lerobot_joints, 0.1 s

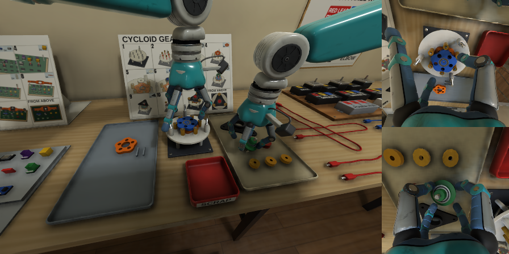R joints 66 54 -85 110 72 -71 29, 394 -217 32, 0 0 -100, 71 70 0, 53, tips 0 -34 123, 33 0 123, 0 32 123, -33 0 123. L joints 83 7 -77 66 -98 84 -54, 452 -58 107, 0 0 -100, -61 -79 0, 63, tips 0 38 123, 92 0 112, 0 -38 123, -96 0 109. Torso joints 460. Base. Head -10 38. Camera 162 -15 285, 77 -14 -62, -18 -98 0
{"right_j1.pos": 66.0, "right_j2.pos": 53.6, "right_j3.pos": -85.4, "right_j4.pos": 110.5, "right_j5.pos": 72.1, "right_j6.pos": -70.9, "right_j7.pos": 28.9, "right_grip.pos": 42, "right_thumb_x.pos": 0.0, "right_thumb_y.pos": -34.1, "right_thumb_z.pos": 123.4, "right_index_x.pos": 33.0, "right_index_y.pos": 0.0, "right_index_z.pos": 123.0, "right_middle_x.pos": 0.0, "right_middle_y.pos": 32.0, "right_middle_z.pos": 123.1, "right_ring_x.pos": -33.4, "right_ring_y.pos": 0.0, "right_ring_z.pos": 123.2, "left_j1.pos": 83.4, "left_j2.pos": 7.5, "left_j3.pos": -76.7, "left_j4.pos": 66.0, "left_j5.pos": -98.5, "left_j6.pos": 83.6, "left_j7.pos": -53.7, "left_grip.pos": 50, "left_thumb_x.pos": 0.0, "left_thumb_y.pos": 38.4, "left_thumb_z.pos": 122.9, "left_index_x.pos": 92.0, "left_index_y.pos": 0.0, "left_index_z.pos": 112.2, "left_middle_x.pos": 0.0, "left_middle_y.pos": -38.2, "left_middle_z.pos": 123.1, "left_ring_x.pos": -96.0, "left_ring_y.pos": 0.0, "left_ring_z.pos": 108.8, "t1.pos": 459.8, "forward.pos": 0.0, "left.pos": 0.0, "turn_left.pos": 0.0, "pan.pos": -10.1, "tilt.pos": 38.0}

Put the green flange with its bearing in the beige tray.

{"right_j1.pos": 66.3, "right_j2.pos": 54.3, "right_j3.pos": -84.9, "right_j4.pos": 111.2, "right_j5.pos": 72.7, "right_j6.pos": -70.9, "right_j7.pos": 28.7, "right_grip.pos": 41, "right_thumb_x.pos": 0.0, "right_thumb_y.pos": -34.1, "right_thumb_z.pos": 122.4, "right_index_x.pos": 31.0, "right_index_y.pos": 0.0, "right_index_z.pos": 123.0, "right_middle_x.pos": 0.0, "right_middle_y.pos": 30.0, "right_middle_z.pos": 123.1, "right_ring_x.pos": -31.4, "right_ring_y.pos": 0.0, "right_ring_z.pos": 123.2, "left_j1.pos": 83.4, "left_j2.pos": 7.6, "left_j3.pos": -76.7, "left_j4.pos": 66.2, "left_j5.pos": -98.5, "left_j6.pos": 83.7, "left_j7.pos": -53.6, "left_grip.pos": 50, "left_thumb_x.pos": 0.0, "left_thumb_y.pos": 38.4, "left_thumb_z.pos": 122.5, "left_index_x.pos": 95.9, "left_index_y.pos": 0.0, "left_index_z.pos": 108.3, "left_middle_x.pos": 0.0, "left_middle_y.pos": -37.9, "left_middle_z.pos": 123.0, "left_ring_x.pos": -96.3, "left_ring_y.pos": 0.0, "left_ring_z.pos": 108.8, "t1.pos": 459.9, "forward.pos": 0.0, "left.pos": 0.0, "turn_left.pos": 0.0, "pan.pos": -10.1, "tilt.pos": 38.0}
